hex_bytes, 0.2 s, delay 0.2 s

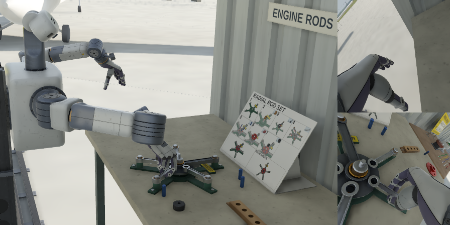R 12 748 1527, -2 100 -2, 86 1 -51, 11, tips 15 33 124, 24 60 125, 7 59 125, -10 43 56, -22 42 51. L -249 595 2164, 0 100 0, -68 0 -74, 96, tips 15 12 123, 21 -106 124, 4 -106 125, -13 -107 122, -28 -104 102. Base. Camera 796, 1 32 95, 100 -3 0

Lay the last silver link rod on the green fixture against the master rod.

800800800800800800C0F8007BA80580284980480184D8078047FA8157FB7F480C800800800800800800000800800800800800800800800800800800800800800800800800800
